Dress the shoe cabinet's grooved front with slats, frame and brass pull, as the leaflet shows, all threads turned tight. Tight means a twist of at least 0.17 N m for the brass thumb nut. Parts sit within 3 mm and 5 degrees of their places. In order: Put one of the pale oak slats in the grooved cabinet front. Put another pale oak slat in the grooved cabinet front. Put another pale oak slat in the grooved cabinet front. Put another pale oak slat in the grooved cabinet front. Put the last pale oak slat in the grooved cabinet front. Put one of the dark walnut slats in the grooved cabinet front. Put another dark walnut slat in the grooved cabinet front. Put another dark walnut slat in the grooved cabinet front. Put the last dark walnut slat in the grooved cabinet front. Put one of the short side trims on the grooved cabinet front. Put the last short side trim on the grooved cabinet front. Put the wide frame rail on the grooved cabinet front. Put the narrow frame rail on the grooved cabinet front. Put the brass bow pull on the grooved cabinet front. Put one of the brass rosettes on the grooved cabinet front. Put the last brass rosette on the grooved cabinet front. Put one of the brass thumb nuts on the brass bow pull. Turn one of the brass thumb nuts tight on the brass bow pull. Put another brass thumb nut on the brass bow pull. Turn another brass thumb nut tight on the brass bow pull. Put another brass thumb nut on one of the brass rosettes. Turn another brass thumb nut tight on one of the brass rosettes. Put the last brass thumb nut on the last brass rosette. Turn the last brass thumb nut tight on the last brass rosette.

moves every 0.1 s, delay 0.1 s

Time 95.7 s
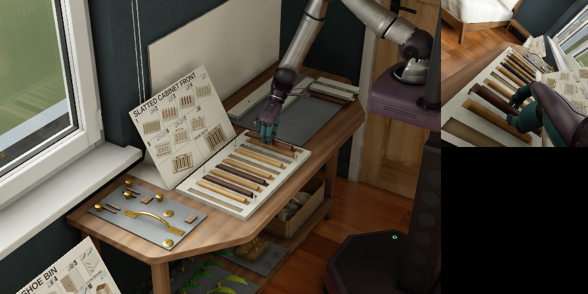C533 R536824755498600497444497418016t515531624i524562625m507562625r490542556l478542550e585693788

R470510450e477518470
R478517465e481523480
R488521480e486525490
R496517493e493519500
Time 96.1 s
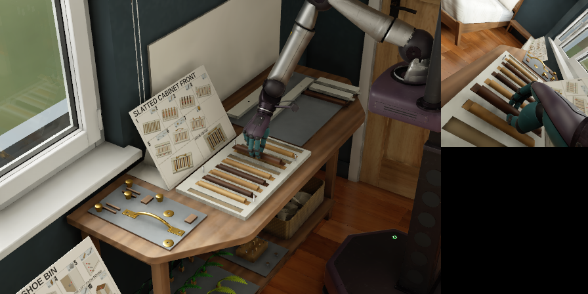C533 R526829739498600497444497417016t515531624i524562625m507562625r490542556l478542550e578700780

Re497510501
hold
hold
hold
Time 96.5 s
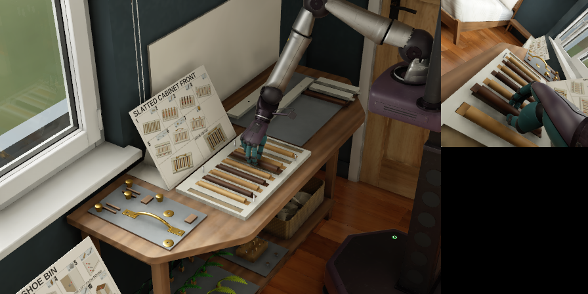C533 R525831739498600497444496417016t515531624i524562625m507562625r490542556l478542550e577702780

R501499500
hold
R500500500501500501500
R498501502502499502500
R497503503502498503500
R497505503
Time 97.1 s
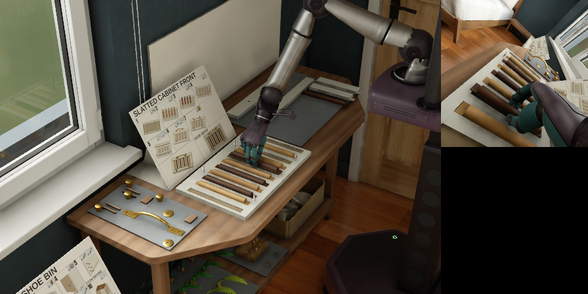C533 R524832739496600499445497417016t515531624i524562625m507562625r490542556l478542550e577703780

R499506501
hold
R500501500
hold
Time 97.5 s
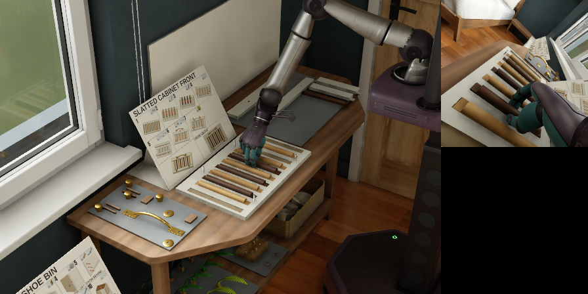C533 R524833739495600499446497416016t515531624i524562625m507562625r490542556l478542550e577704781

hold
R500499501
R500498501
R500499501
R500500501
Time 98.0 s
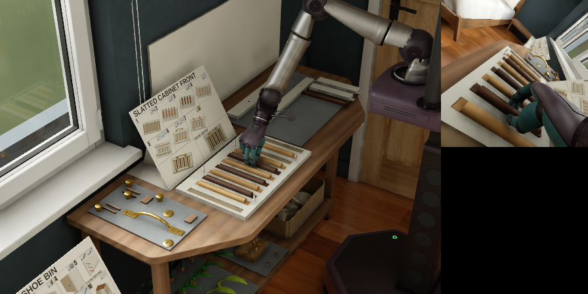C533 R523833740495600499446497416016t515531624i524562625m507562625r490542556l478542550e576704780

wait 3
Rt500504499i500498499m500497499
Rt500499500i500499500m500499500
R501499500t500498500i500502500m500502500
Rt500498500i500503500m500503500
